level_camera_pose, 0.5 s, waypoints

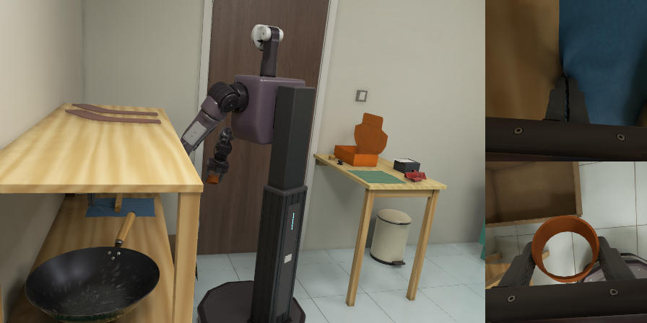R -105 628 1996, -24 93 28, 95 17 25, 66. L -592 646 1568, 0 100 0, 97 0 23, 2. Base. Camera 1409, 2 25 97, 100 -9 0
R474657749476593528595517525066 L352662642500600500597500523002 B500500500

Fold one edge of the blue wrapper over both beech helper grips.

R473657749476593528595517525064 L356652643497600499597503523000
